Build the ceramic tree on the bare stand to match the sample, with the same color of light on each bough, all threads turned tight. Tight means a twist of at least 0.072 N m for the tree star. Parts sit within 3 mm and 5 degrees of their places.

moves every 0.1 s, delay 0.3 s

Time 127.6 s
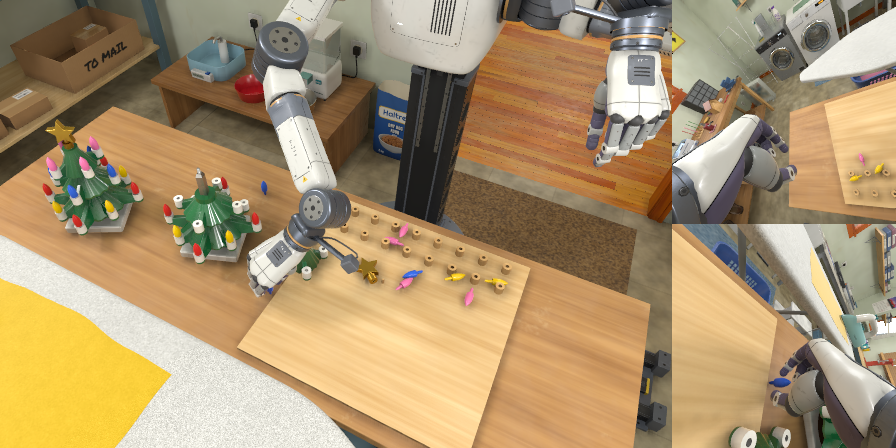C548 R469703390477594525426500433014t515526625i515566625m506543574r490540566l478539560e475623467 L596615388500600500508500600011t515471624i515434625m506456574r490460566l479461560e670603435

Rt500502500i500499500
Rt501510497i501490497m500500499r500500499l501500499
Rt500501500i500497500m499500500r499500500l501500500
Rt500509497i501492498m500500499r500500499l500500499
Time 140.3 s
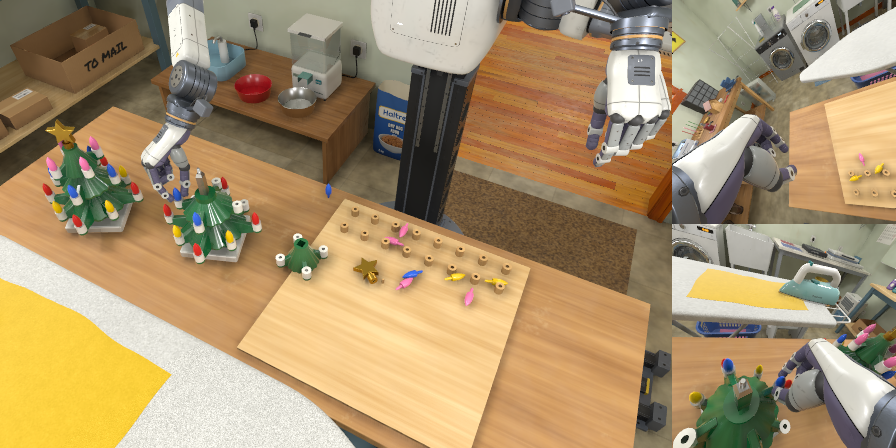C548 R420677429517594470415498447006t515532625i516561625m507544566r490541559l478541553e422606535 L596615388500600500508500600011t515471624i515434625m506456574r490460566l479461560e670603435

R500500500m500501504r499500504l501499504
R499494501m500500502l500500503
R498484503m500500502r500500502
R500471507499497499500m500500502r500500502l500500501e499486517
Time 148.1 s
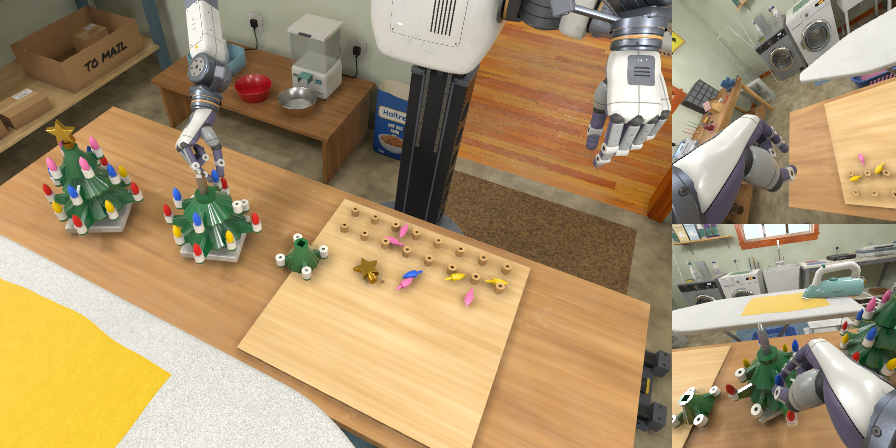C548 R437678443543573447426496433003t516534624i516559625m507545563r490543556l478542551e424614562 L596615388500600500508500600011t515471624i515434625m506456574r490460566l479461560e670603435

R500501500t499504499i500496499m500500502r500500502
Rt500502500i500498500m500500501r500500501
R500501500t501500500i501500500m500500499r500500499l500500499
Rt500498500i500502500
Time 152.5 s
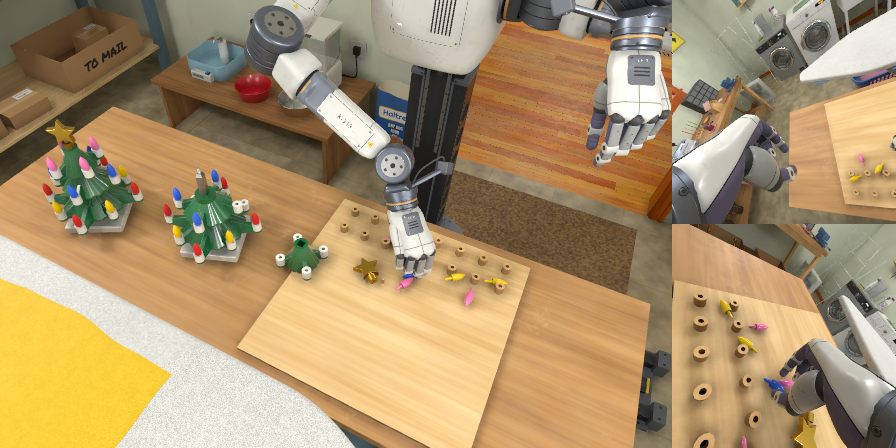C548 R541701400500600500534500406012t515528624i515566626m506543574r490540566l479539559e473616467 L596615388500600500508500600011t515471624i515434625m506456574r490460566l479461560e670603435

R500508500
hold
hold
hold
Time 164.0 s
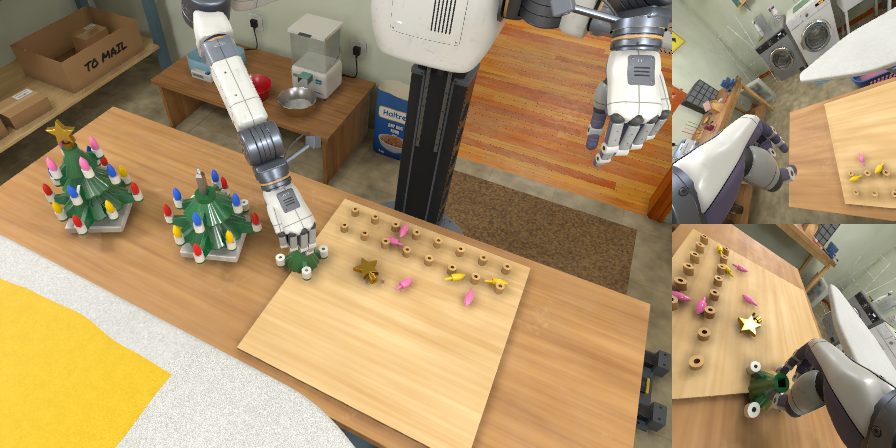C548 R484695411500600500553500415017t515525625i515569626m507543574r490540566l478539559e438609495 L596615388500600500508500600011t515471624i515434625m506456574r490460566l479461560e670603435

Rt502522493i504479493m500500497r500500497l501500497
Rt503529489i505472489
Rm500500497r500500497l501500497
Rm500500497r500500497l501501498
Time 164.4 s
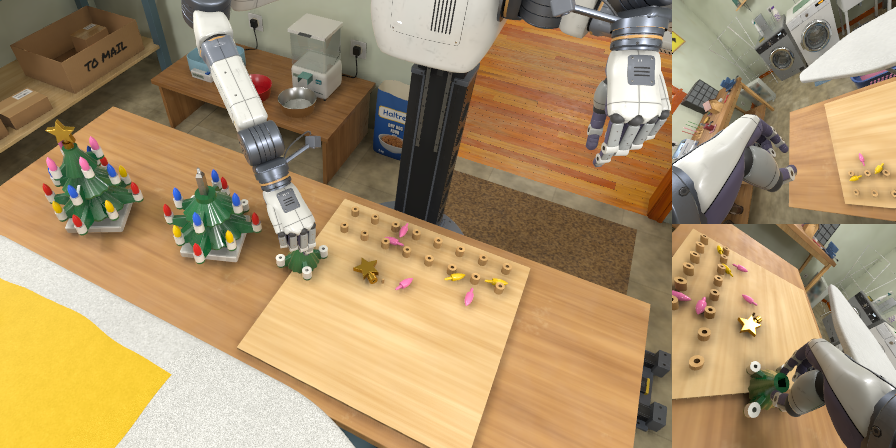C548 R484695411500600500553500415014t515527625i515567625m507543574r490540565l479539559e438609495 L596615388500600500508500600011t515471624i515434625m506456574r490460566l479461560e670603435

R500494500t506526490i495472488m500500497l501501498
R500484500t510525491m500500497r500500497l500500498
R498468501500498500500e495482507 Le500500501
R495454502500495500500t513525491i494472488m500500497r500501497l500500498e492478513
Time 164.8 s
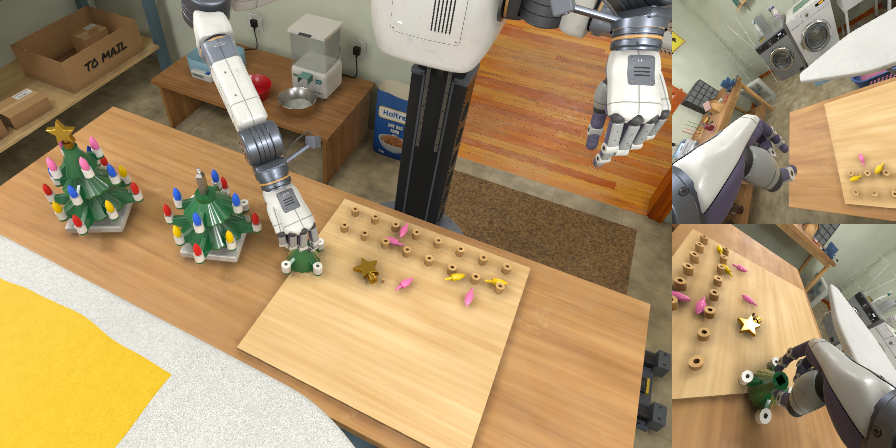C548 R484695411500600500553500415009t510530623i527565625m507543570r490540561l479540555e438609495 L596615388500600500508500600011t515471624i515434625m506456574r490460566l479461560e670603435

R488446504500493500500t513526490i494472487m500500497l500501498
R481444507500492500500t513527490i497472488m500500497
R473447509500491500500t506528489i504474490m500501498r499501498l500501499
R468449511500491500500t500528490m500501498l500501499e488488525
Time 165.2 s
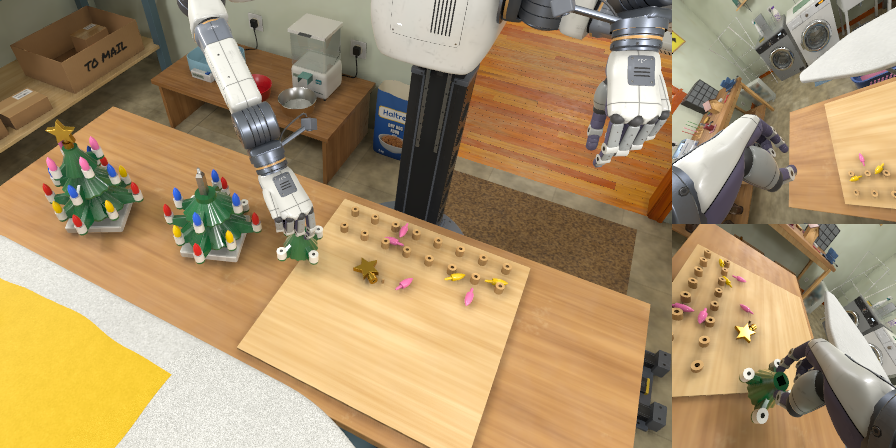C548 R483682411500600500556500417012t514528624i518566625m507543566r491540558l479540553e436603498 L596615388500600500508500600011t515471624i515434625m506456574r490460566l479461560e670603435

R463452512501491500500
R461455513501491500500t497527490m500501499r500502499
R458458514501491499500
R455461515500491499500t496527490
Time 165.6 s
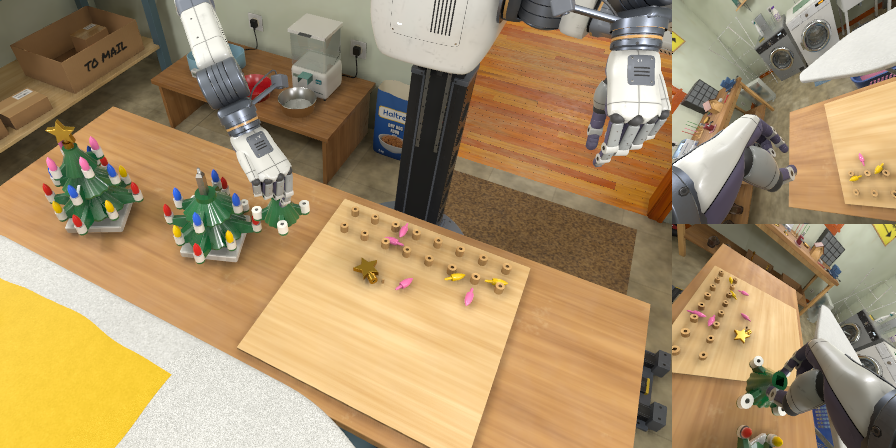C548 R472662415500600499565500424012t524528624i515565625m507544563r490541556l478541551e431599507 L595615388500600500508500600011t515471624i515434625m506456574r490460566l479461560e670602435

R452466516500491500500e496492513
R450468517500491500500
R452477516501491500500
R457489514501491500500t498527490i505473489
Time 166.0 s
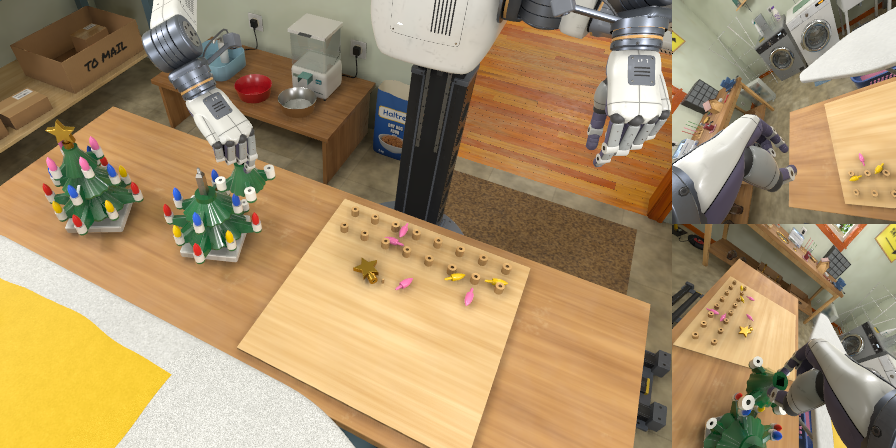C548 R456646420501600500574499432013t522528624i515566625m507545563r490543556l478541551e428597514 L596615388500600500508500600011t515471624i515434625m506456574r490460566l479461560e670602435

R468502510501493500500
R483511505500495500500
R495513502
hold
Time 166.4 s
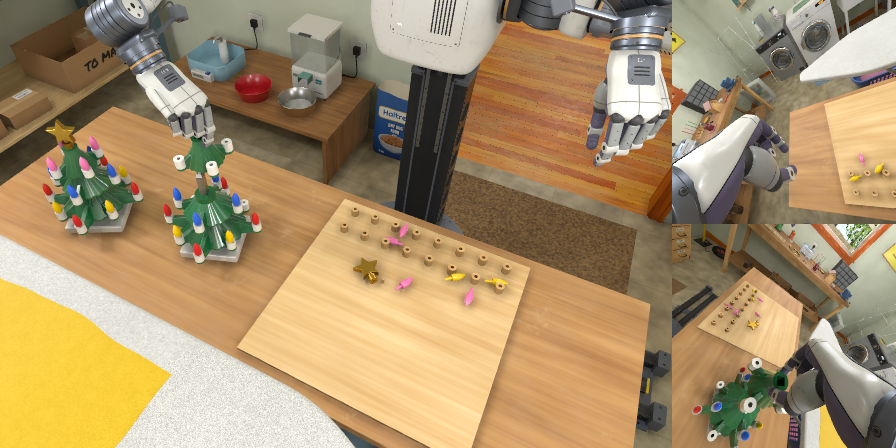C548 R438639426501600500581499442013t520528624i516566625m507545563r490543556l478541551e427595517 L596615388500600500508500600011t515471624i515434625m506456574r490460566l479461560e670603435

R501502500
hold
hold
R500504499499503501500
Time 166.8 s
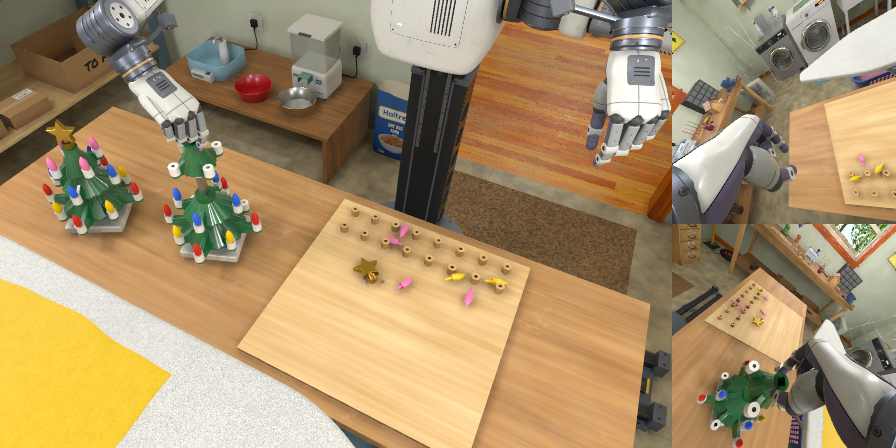C548 R435643427501600500583499444013t517528624i517566625m507545563r490543556l478541551e427598517 L596615388500600500508500600011t515471624i515434625m506456574r490460566l479461560e670603435

R500509499499505502500e498499507
R500517500499505502500e497503507
R500521500e498506504 Le498502499
R499526500e499510502
R500527500e499512500
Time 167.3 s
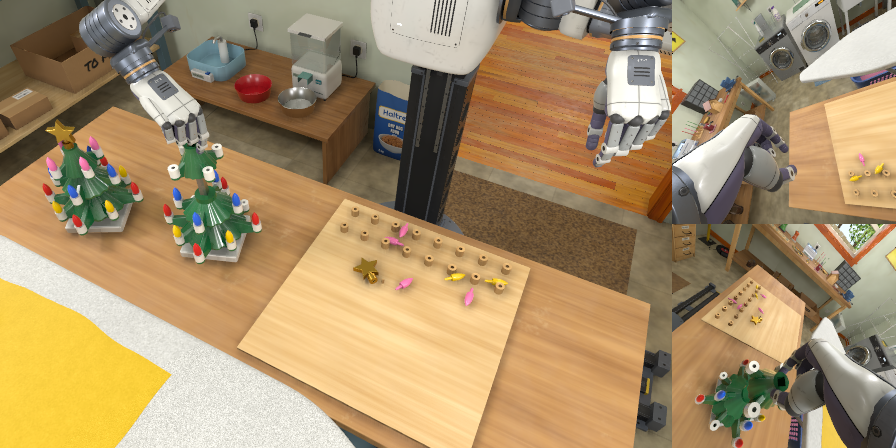C548 R435644427500600499581500442013t517528624i517566625m507545563r490543556l478541551e426598518 L596615388500600500508500600011t515471624i515434625m506456574r490460566l479461560e670602435

R500525500e500510500
R500522501e500508500 Le499500499
R500517501
R500510500
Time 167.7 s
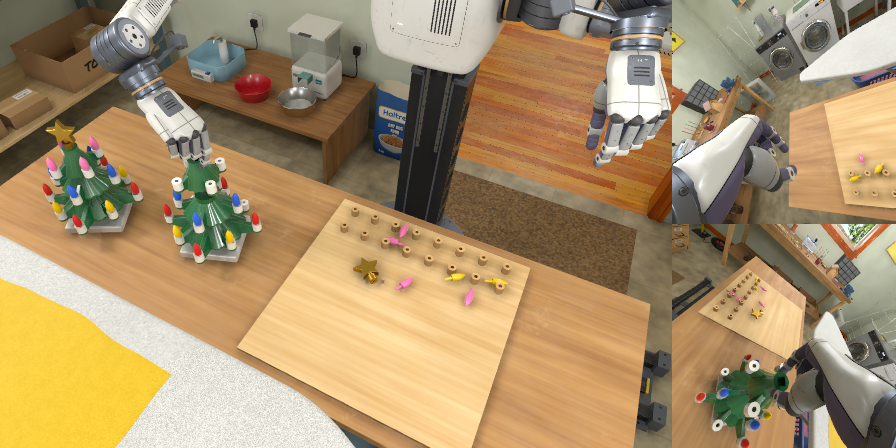C548 R435653426499600499580500440013t517528624i517566625m507545563r490543556l478541551e426601519 L596615388500600500508500600011t515471624i515434625m506456574r490460566l479461560e670603435

R500508500
hold
hold
hold
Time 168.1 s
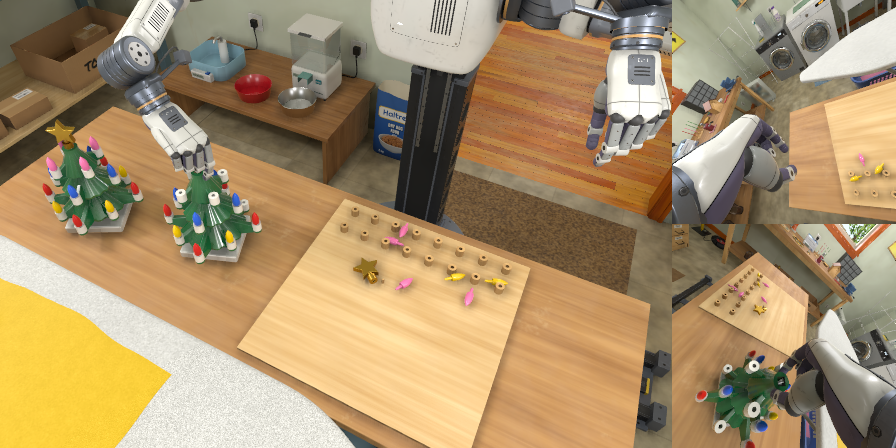C548 R435660427499600499580500440013t517528624i517566625m507545563r490543556l478541551e426604519 L596615388500600500508500600011t515471624i515434625m506456574r490460566l479461560e670603435

Rt501514496i501485495
Rt501500500i500499500
Rt500498500i500502500
Rt500496500i501504500
Rt499492500i500508500m500499503r500499502l500499501
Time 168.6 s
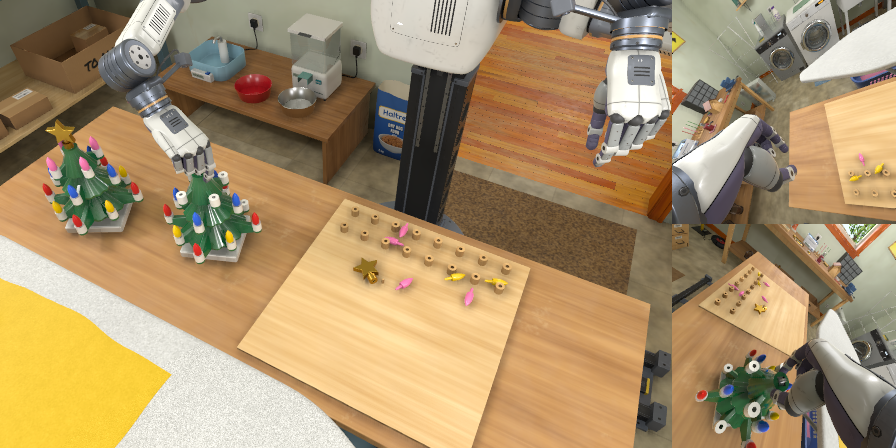C548 R435661427499600498580500440013t517528624i517566625m507545563r490543556l478541551e426604519 L596615388500600500508500600011t515471624i515434625m506456574r490460566l479461560e670603435

Rt499492500i499508500m500499506r500497503l501497503
Rt499495500i498503500r500499505l500498505
Rt499499500m500500506r500499504l500499503
R500495500m499500506l500500502
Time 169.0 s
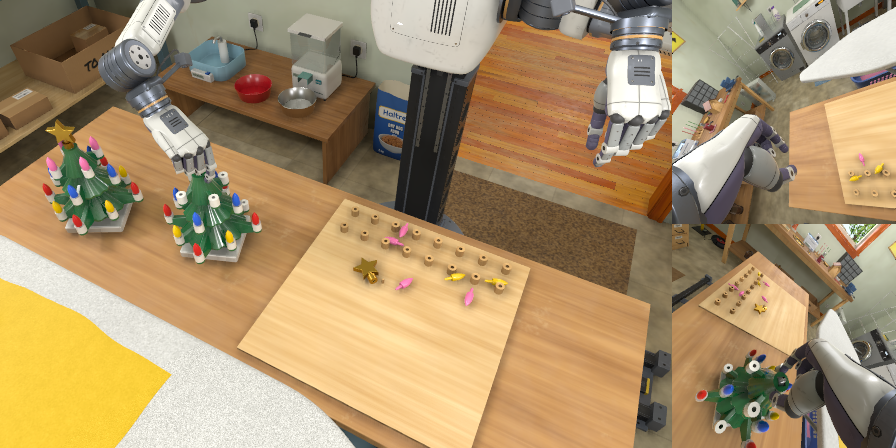C548 R435661427499600499580500440020t516523624i517571626m507545563r490543556l478541551e426604519 L596615388500600500508500600011t515471624i515434625m506456574r490460566l479461560e670603435

R500486501r500500502l501500502
R500475501r500500502
R500466501m500500501r500500502
R501469500r500500502l500500502
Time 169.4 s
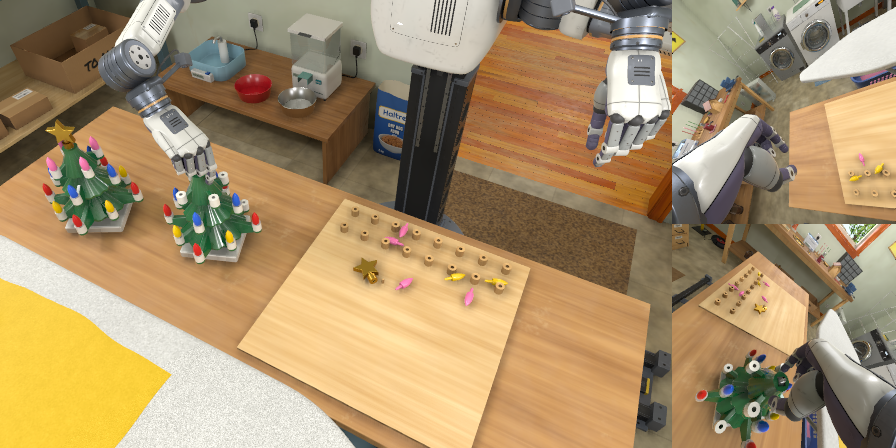C548 R435661427499600499580500440026t515519625i515574625m507544571r490541561l478539555e426604519 L596615388500600500508500600011t515471624i515434625m506456574r490460566l479461560e670603435

R501482500r500500502
Rr500500502l500500502
hold
hold
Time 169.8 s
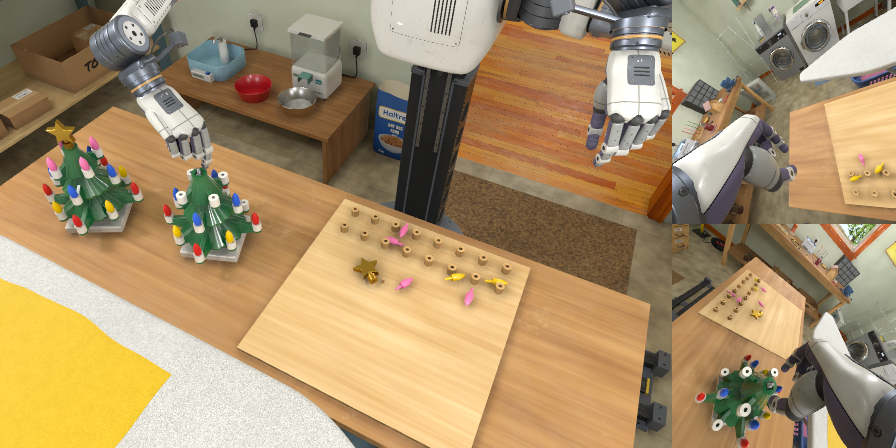C548 R435650427499600498580500440026t515519625i515575626m506544574r490541564l479539558e426600520 L596615388500600500508500600011t515471624i515434625m506456574r490460566l479461560e670603435

R501490499t500505500i500495500e501493499
R506482498499501500500e501488501
R522485493498502501500t500505500i500495500
R540499488498503502500t500505500i500495500
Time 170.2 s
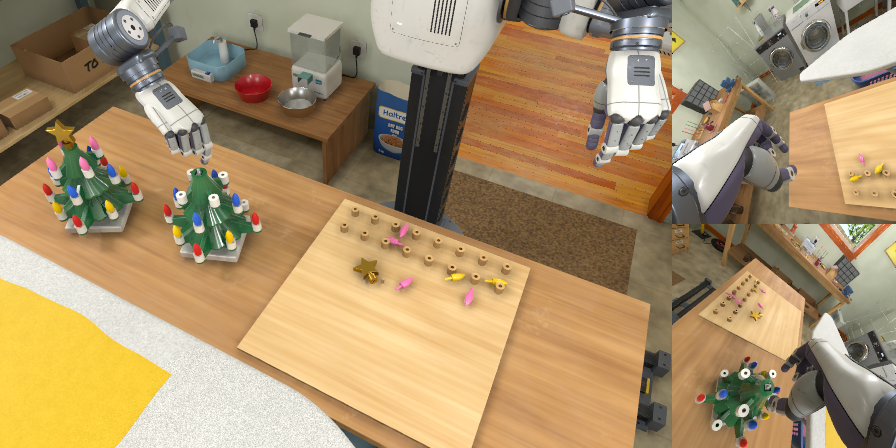C548 R435649427499600499580500440026t515519625i515575626m506544574r490541565l479539559e426600519 L596615388500600500508500600011t515471624i515434625m506456574r490460566l479461560e670603435

R551510484498504503500t500502500i500498500
R553516483497504503500t500507498i500492498l500500499e504496489
R553521483497504502500t500501500i500498500l501500500
R553522484497503502500t501509498i501491498m500500499r500500499l500500499
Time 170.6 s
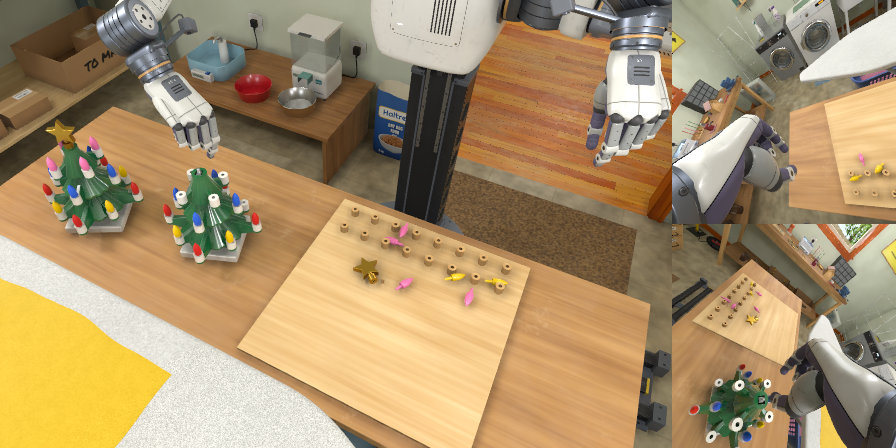C548 R443644425497600497578500438017t515525625i516569626m506544574r490541565l479539560e426597519 L596615388500600500508500600011t515471624i515434625m506456574r490460566l479461560e670603435

R553524484498504502500t501516495i502485495m500500497r500500497l501500498
R552524484498504502500t500499501i499502501m500500501r500499501l500500501e512496474
R551525484498503502500l500500501e515495471
R551525484497503502500i498511503m500500502r500500502e518494468
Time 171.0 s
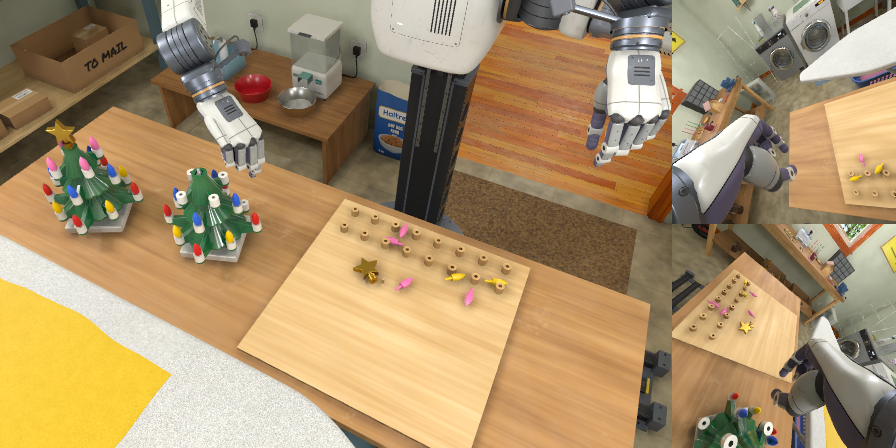C548 R463651418494600494575501434010t515529624i516564625m506544574r490541565l479539559e428596514 L596615388500600500508500600011t515471624i515434625m506456574r490460566l479461560e670603435

R551527485497503502500e521496466
R550527485497504502500t500498500e524495465
R551528485498503502500e529497462
R551528484498503502500e532499462
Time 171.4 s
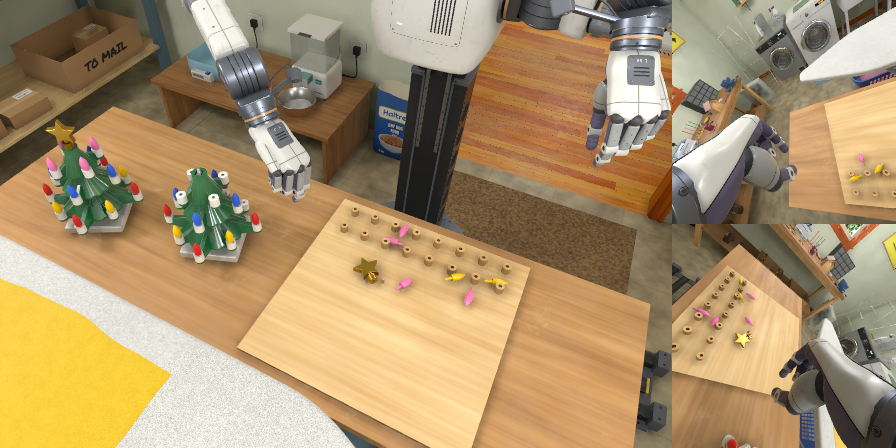C548 R483661412490599492572501431010t515530625i515564626m506544574r490540566l479539559e434594502 L596615388500600500508500600011t515471624i515434625m506456574r490460566l479461560e670603435

R549529484497504502500
R549530485497504502500
R549530485497504502500e533524468
R547531485497504502500e530536473
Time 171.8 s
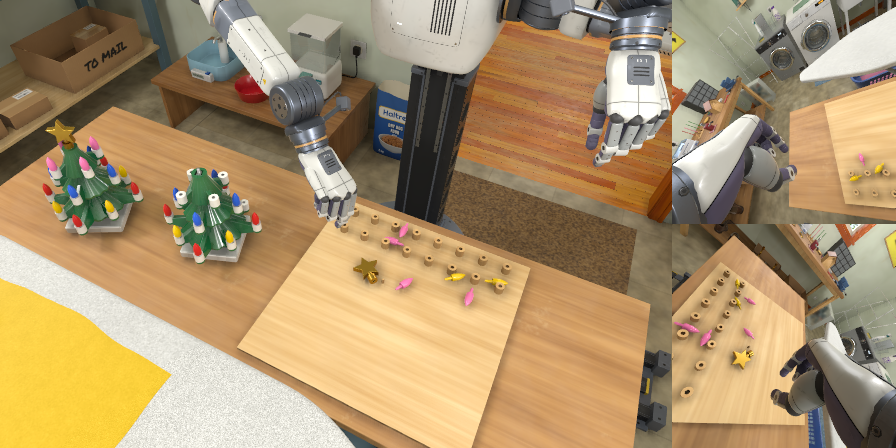C548 R502671405487599489569501428012t515528625i515566625m506544574r490540566l479539559e445593488 L596615388500600500508500600011t515471624i515434625m506456574r490460566l479461560e670603435

R547533485497504502500
R544535486497504502500
R538533488498504502500
R529531491498503502500
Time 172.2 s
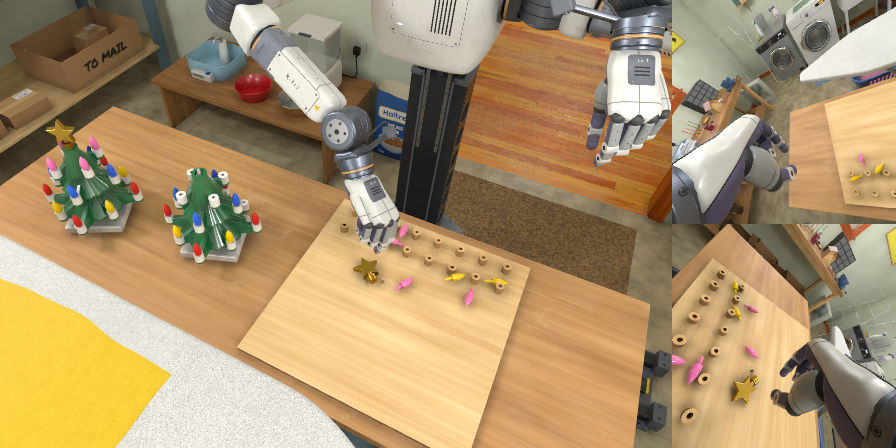C548 R520683400484598487565501424012t515528625i515566625m506544574r490540566l479539559e457601475 L596615388500600500508500600011t515471624i515434625m506456574r490460566l479461560e670603435

R516525495498502502500
R506520498
R500511500
hold
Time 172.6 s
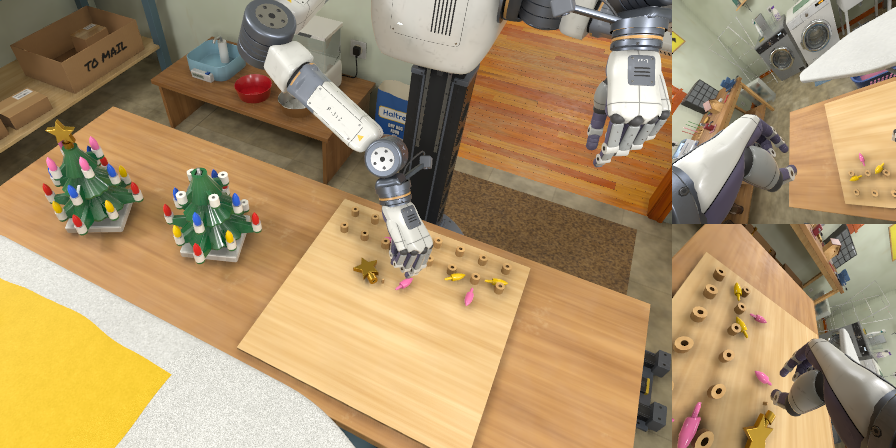C548 R535696395480597485561501421012t515528625i515566625m506544574r490540566l479539559e470614468 L596615388500600500508500600011t515471624i515434625m506456574r490460566l479461560e670603435

hold
hold
R500505500500501499500
R500511499500502499500
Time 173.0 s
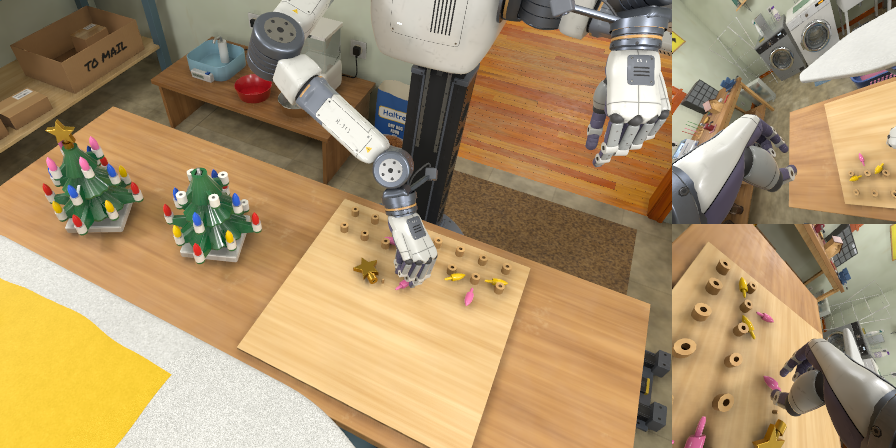C548 R537701394479597484561500421012t515528625i515566625m506544574r490540566l479539559e473619467 L595615388500600500508500600011t515471624i515434625m506456574r490460566l479461560e670603435

R499514499e505508499
R500512499500501500500
R500507500
hold
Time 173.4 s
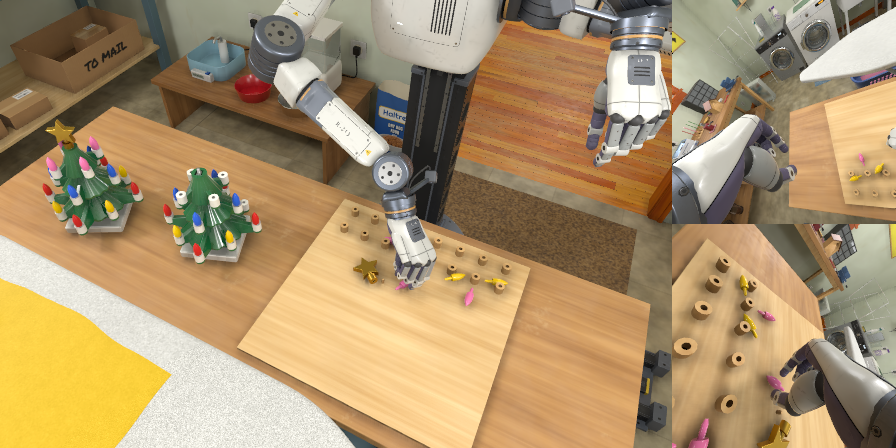C548 R537703394480597485560500420012t515528625i515566625m506544574r490540566l479539559e473620468 L596615388500600500508500600011t515471624i515434625m506456574r490460566l479461560e670603435

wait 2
R500503501t501506500i501495500
hold
R500504501i501494500
Rt502516495i503483495m500500499r500500499l500500499
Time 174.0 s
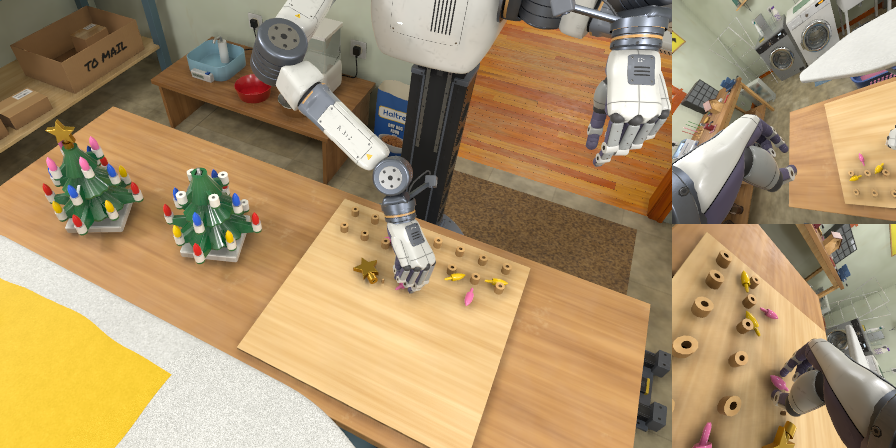C548 R537705394480597485559500419013t515528624i515566625m506544574r490540566l479539559e474622467 L596615388500600500508500600011t515471624i515434625m506456574r490460566l479461560e670603435

Rt503529488i505470487m500500497r500500497l501500497
R499502501t503529487i506469485
R499493501t502520492i504477490m500500497r500500497l501501497
R498481501501501499500t502511496i502485494m500500497r500500497l501501497
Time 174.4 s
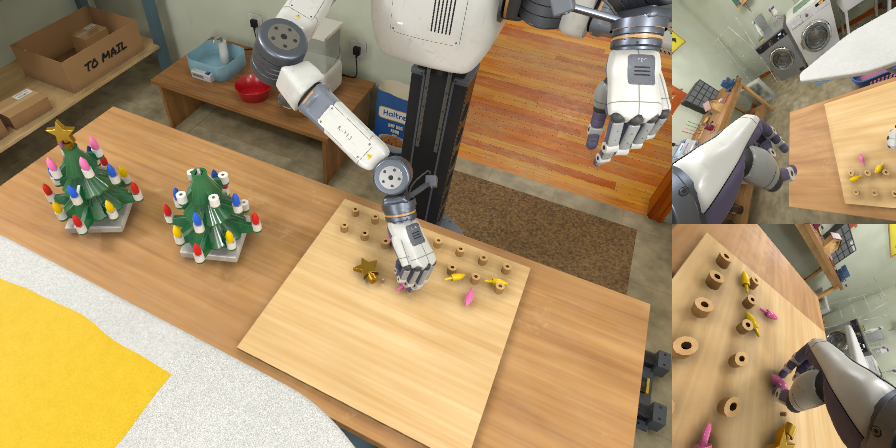C548 R537705394480597484559499419003t515535624i516561626m506544574r490540566l478539559e474622467 L596615388500600500508500600011t515471624i515434625m506456574r490460566l479461560e670603435

R495467501500504494500t501508497i502489496m500500497
R489460502501506488500t501503499i501495498m500500497r500500497l500500498
R480458504501508484500t500503499i500498499m500500497l500500498e464483517
R471458505502510482500t500505499i500496499m500500497r499501498l500501499e459483523
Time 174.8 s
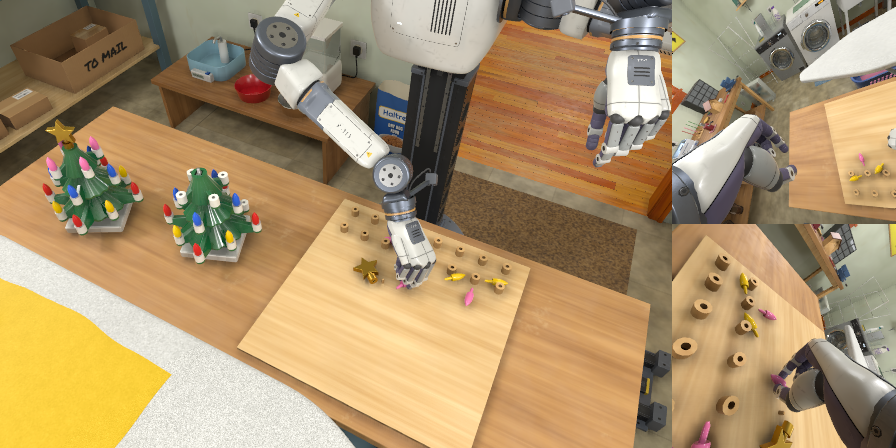C548 R537703394480597485559499419000t515536624i516559625m506544570r490540562l479540555e473620467 L596615388500600500508500600011t515471624i515434625m506456574r490460566l479461560e670603435

R463461508502510481500t501506499i501494499l500501499e455484529
R457464509502510480500t501510497i501490497m500500498e453488536
R453469511501510480500t501511497i502489497m500501498r500501498l500501499e456490538
R451470511501510480500m500501498e459491541
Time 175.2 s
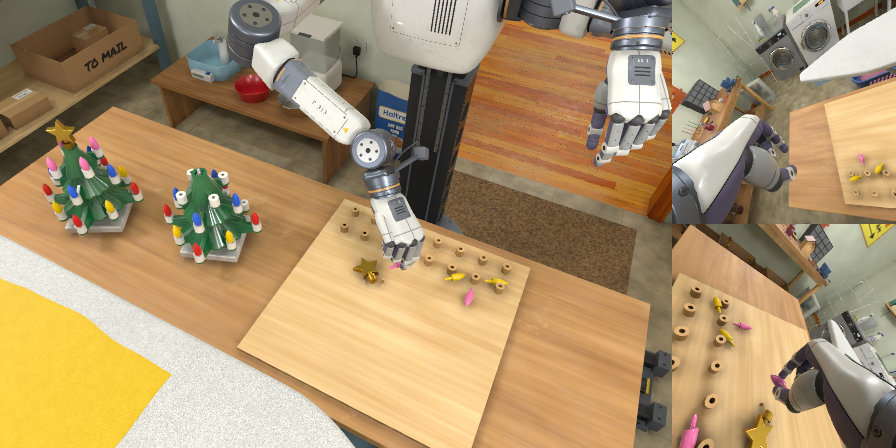C548 R531687396497599487550490414003t515534624i516560625m506544566r490540559l479540553e461614473 L596615388500600500508500600011t515471624i515434625m506456574r490460566l479461560e670603435

R449475512502510481500t501507498i501493498l500501499
R447475511502510481500t501506498i501494498r500501499
R445477512502510481500t500503499i500497499m500499501r500501500
R445479513502510481500m500499502r500500502l501499502
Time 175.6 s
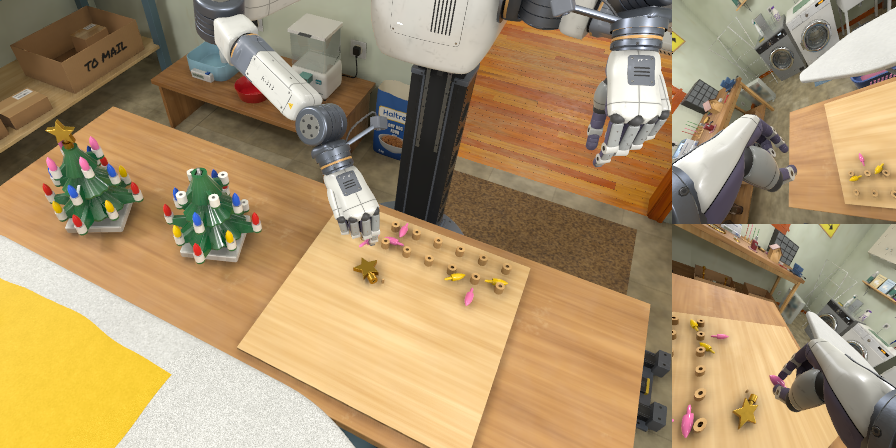C548 R514675400521597487533481408002t515536624i516559625m506545564r490542557l478541552e444610488 L596616388500600500508500600011t515471624i515434625m506456574r490460566l479461560e670603435

R444482513502510480500i500497499m500499503
R444484513502510480500t500503499i500497499m500500503r500499503l501499503
R443486513501510481500m500500503l500499502
R444486514501510481500t501504499
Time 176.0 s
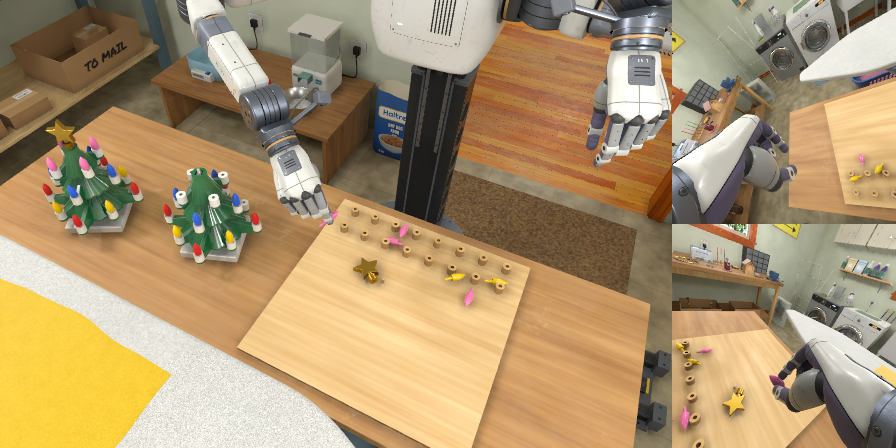C548 R495665404543589485515477404002t515535624i516559625m507544564r490542557l478542552e432609505 L596615388500600500508500600011t515471624i515434625m506456574r490460566l479461560e670603435

R444489514502510481500e494520534
R444490514502510480500e496515530
R444491513502510480500
R444493514501510480500
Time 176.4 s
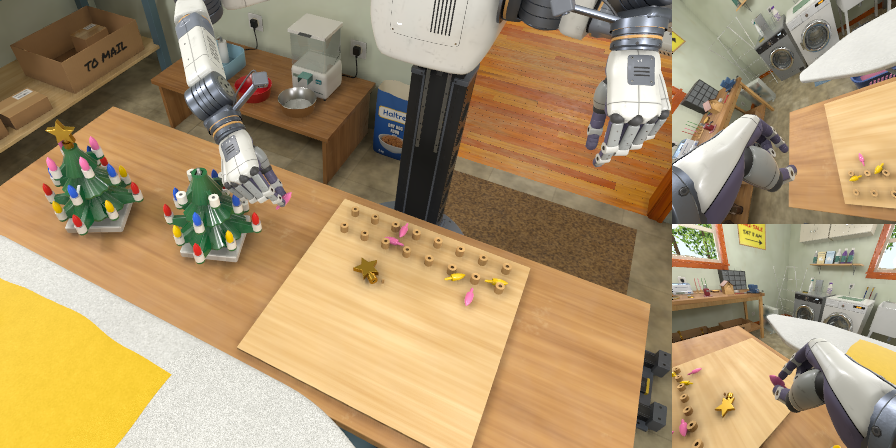C548 R473658409562576479496477403002t515535624i516560625m507544568r490541560l478540555e426619522 L596615388500600500508500600011t515471624i515434625m506456574r490460566l479461560e670603435

R446496513501510481500
R446498513501510481500
R449501512501510481500e505522511
R452505512502510481500e508528508
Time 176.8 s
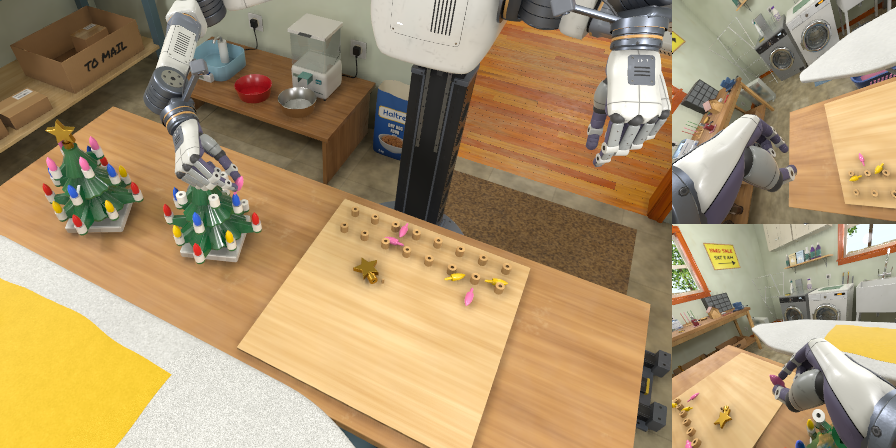C548 R453654414576558472478482404002t516535624i516560625m507544568r490541560l478540555e425625532 L596615388500600500508500600011t515471624i515434625m506456574r490460566l479461560e670603435

R460513511502510481500e509529505
R471516508501509484500e509525503
R484519504501506489500e509522501
R494517501e509519498
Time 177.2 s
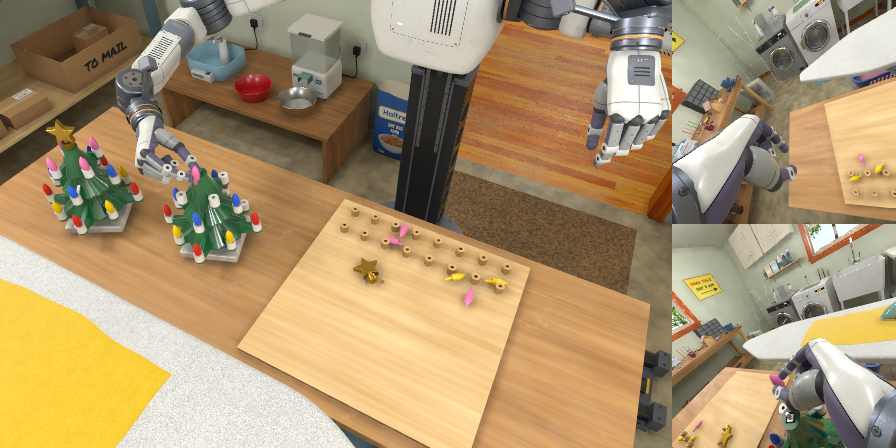C548 R433653419584539461461492408002t516535624i516560625m507544568r490541560l478540555e427633537 L596615388500600500508500600011t515471624i515434625m506456574r490460566l479461560e670603435

R500512500500501498500e505511498
Re503505500
hold
hold
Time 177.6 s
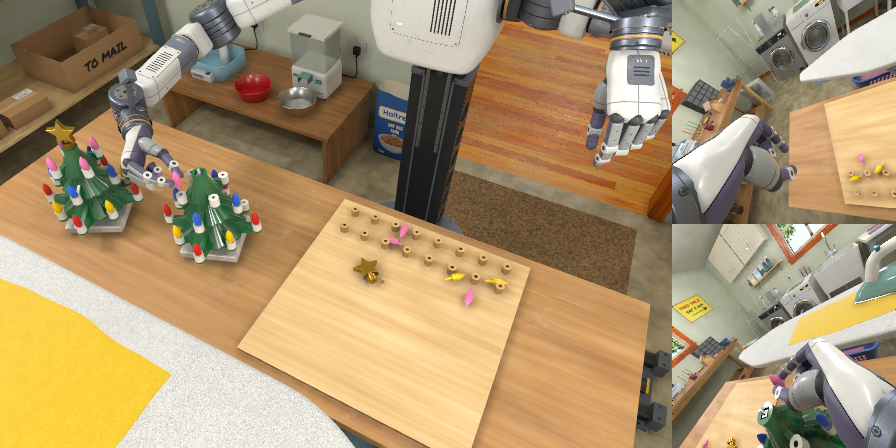C548 R425659421585526455453500412002t516535624i516560625m507544568r490541560l478540555e430642537 L596615388500600500508500600011t515471624i515434625m506456574r490460566l479461560e670603435

hold
R499502500
R498505502499500501500
R498508502e504509499
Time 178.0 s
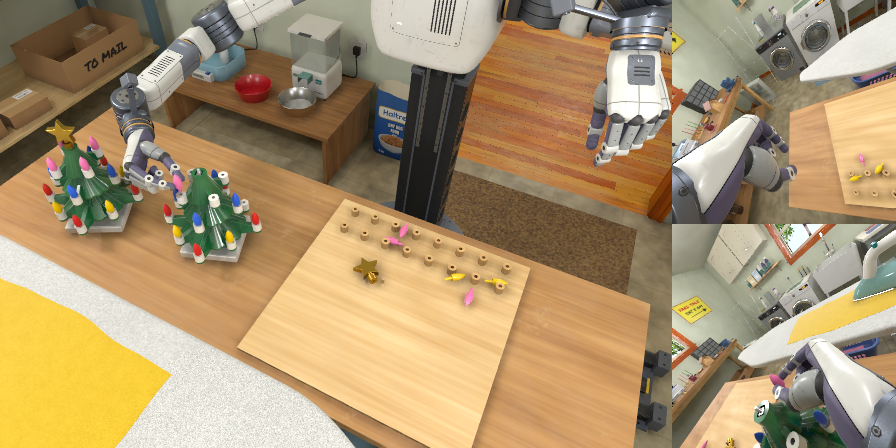C548 R425661421585525454453500412002t516535624i516560625m507544568r490541560l478540555e431643537 L596615388500600500508500600011t515471624i515434625m506456574r490460566l479461560e670603435

R499511501e506512497
R500512500
R501511499
R500507500
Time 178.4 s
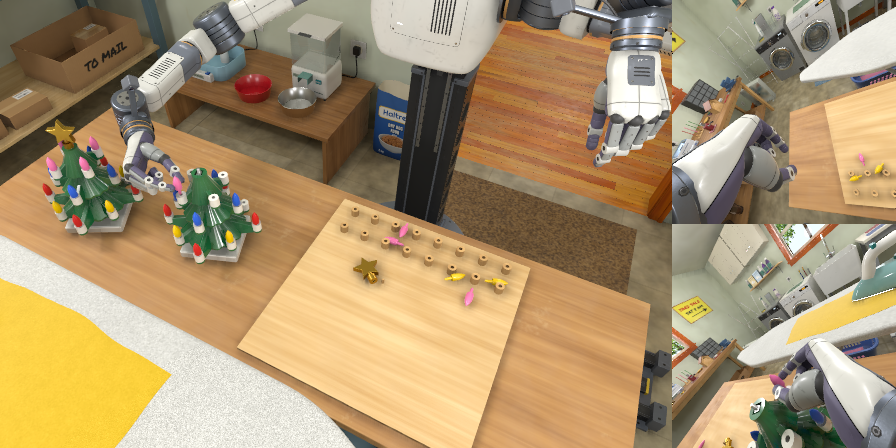C548 R424663421585525454453499412002t516535624i516560625m507544568r490541560l478540555e431644537 L596615388500600500508500600011t515471624i515434625m506456574r490460566l479461560e670603435

hold
hold
hold
Rt500503499i501497499 L500492500500501500500t500501500
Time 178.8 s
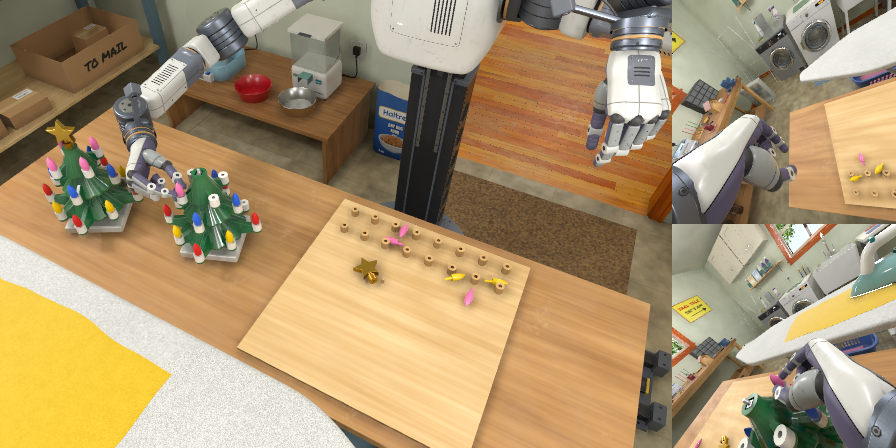C548 R424666421585525454453499412002t516535624i516560625m507544568r490541560l478540555e433647536 L596615388500600500508500600011t515471624i515434625m506456574r490460566l479461560e670603435

R499499500t500501500i500499500 L499485500500503500500
R493494504t500499500i500501500 L496488499500509500500
R487487508500499501500t500497500i499503500 L493500499500514500500
R484482511501498505500t500496500i499504500 L490514499500519500500
R487480513502496510500t500495500m500500502r500500502l500500502 L489523500500520500500
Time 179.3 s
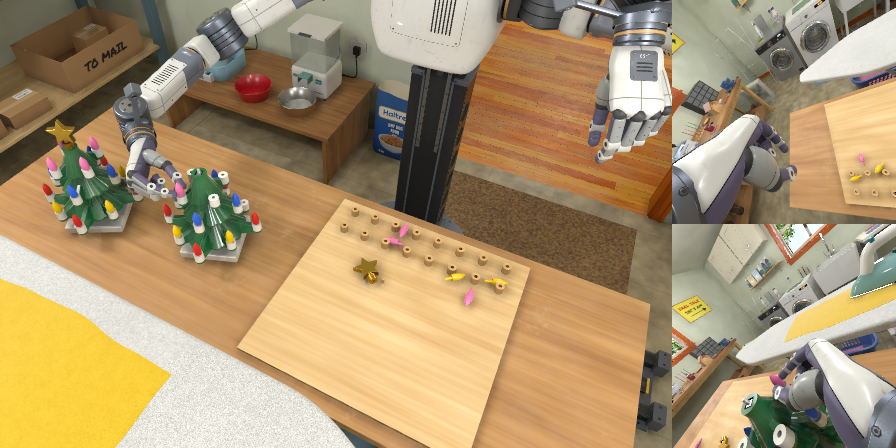C548 R424666421585525454453499412002t516535624i516560625m507544568r490541560l478540555e433647536 L596613388500600500510500600012t515472624i515434625m506456574r490460566l479461560e669602434

R493478516503494515500i500503500r500499503 L488530499500521500500
R497476521504493517500m500500502 L488532499500521500500
R499473524504493518500t500499500m500500502r500499503l500500502 L488533499500521500500
R501472526504493519500m500500502 L488533500500520501500
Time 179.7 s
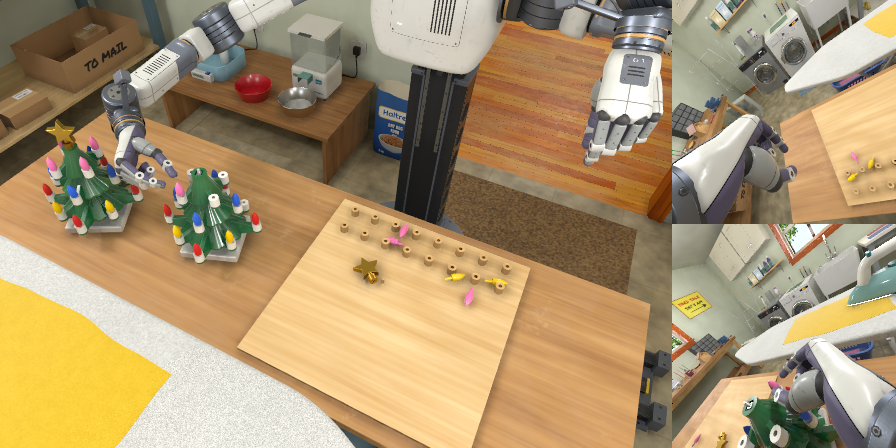C548 R419661425585531456455497411008t515531624i515564626m507544569r490541561l478540555e431643538 L592616387500600500531500595012t515472624i515434625m506456574r490460566l479461560e671604436

R503473527503492519500m500500502r500500502 L488535499500520501500
R504472527503492519500m499500502l501500501 L488535499500520501500
R505472527504492518500r500500501l501499501 L488536499500521500500
R506472527504493518500m500500502 L488536499500521500500
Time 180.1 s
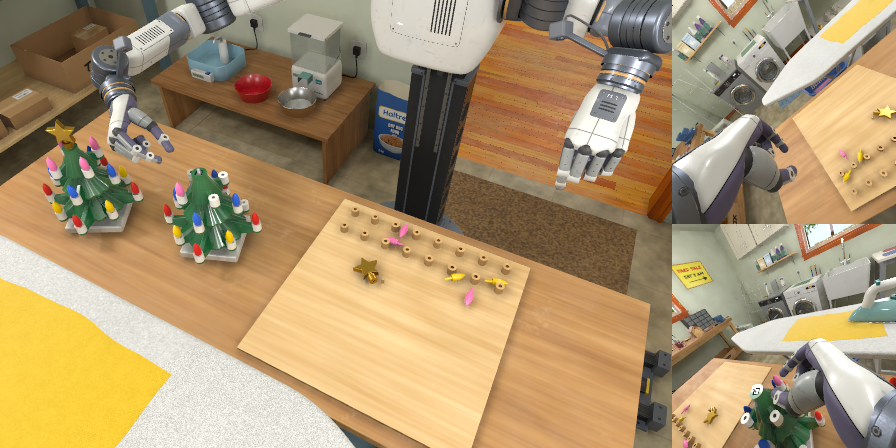C548 R418652434578552466464492407011t515529624i515565625m507544572r490540565l478540558e426634545 L587629387501600500556500583012t515472624i515434625m506456574r490460566l479461560e673606439

R507473528504493518500l500499501 L488536499500521500500
R508473529503492519500 L488537499500521500500
R508473528503492519500 L489537499500520500500
R508473528504492518500 L489537499500521501500
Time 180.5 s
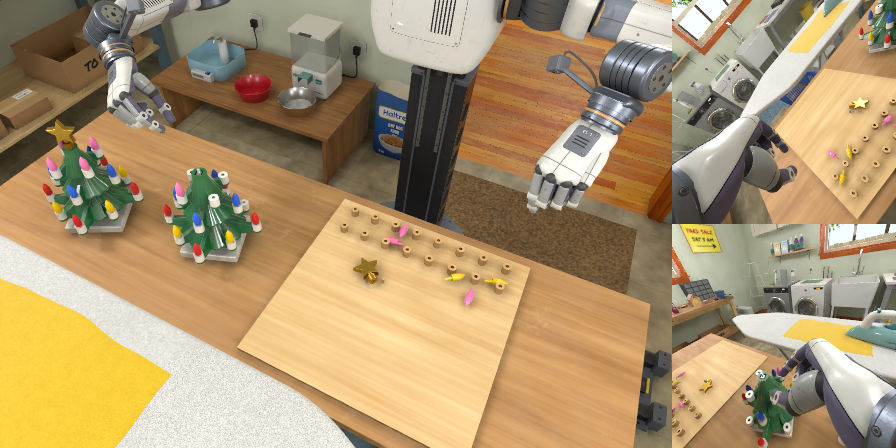C548 R420642444566571476476490403011t515529624i515566625m506544574r490540566l479539559e424624554 L583642387500600500576500565012t515472624i515434625m506456574r490460566l479461560e674608440

R509473528504493518500 L488537499500521501500
R509474527504493518500 L489536499500521500500
R510476527504493518500 L489537499500520500500e487509487
R509476527504492519500 L489536499499521500500e486511487
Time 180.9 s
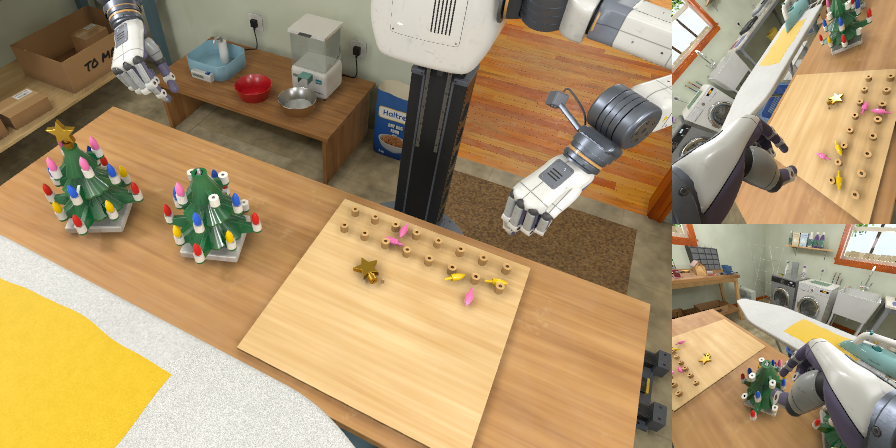C548 R422633456547587485488489401011t515529624i515566625m507544575r490540566l479539560e424617562 L578656386500600500591500541012t515472624i515434625m506456574r490460566l479461560e671611437

R509477526504492518500e503486512 L490536499499521500500e484512486
R509478525504492518500e503488510 L490536500500521500500e481518486
R508481521503493517500 L491536499500521500500e480517486
R507486516503494515500 L491535499500521500500
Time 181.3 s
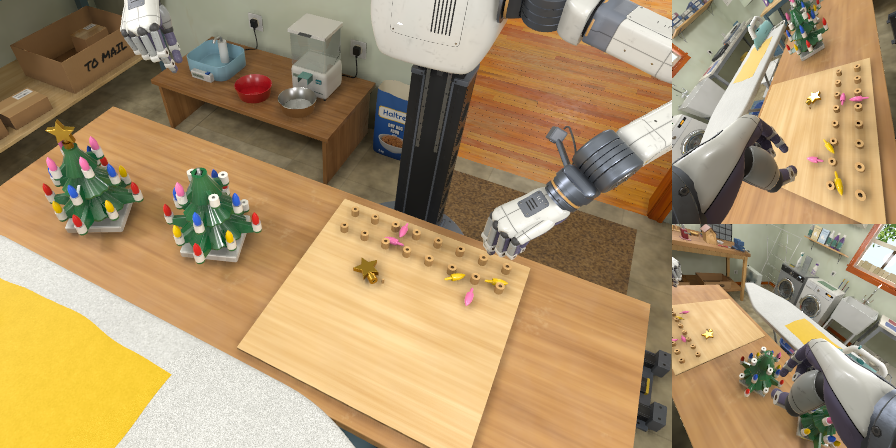C548 R425623467526596493500493400011t515529624i515566625m507544575r490540566l479539560e425611568 L574670386500600500599500515012t515472624i515434625m506456574r490460566l479461560e666615432

R504493508502496509500 L491534499500520500500
L492534499500520500500
L493530499500520500500
R499500500500500500500 L495527500500518500500
